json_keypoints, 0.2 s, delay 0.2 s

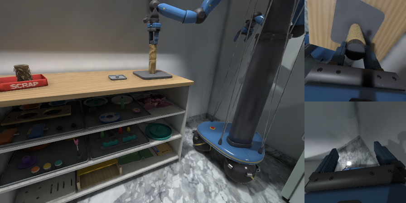R 421 -68 1065, 61 8 -79, 14 -99 0, 94. L -1 741 1006, 0 0 -100, 75 66 0, 47. Base. Camera -1139 669 996, 93 5 -37, 7 -100 4
{"right": {"points": [347.4, -77.7, 1159.7, 412.7, -11.1, 1065.1, 428.4, -124.0, 1065.1]}, "left": {"points": [-1.1, 741.0, 1125.8, 24.2, 763.1, 1005.9, -25.8, 718.8, 1005.8]}, "base": [0.0, 0.0, 0.000]}

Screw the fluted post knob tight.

{"right": {"points": [347.5, -77.8, 1159.7, 412.8, -11.2, 1065.1, 428.5, -124.1, 1065.1]}, "left": {"points": [-0.3, 738.3, 1151.8, 42.2, 777.1, 1032.1, -42.9, 701.8, 1031.5]}, "base": [0.1, -0.1, 0.000]}
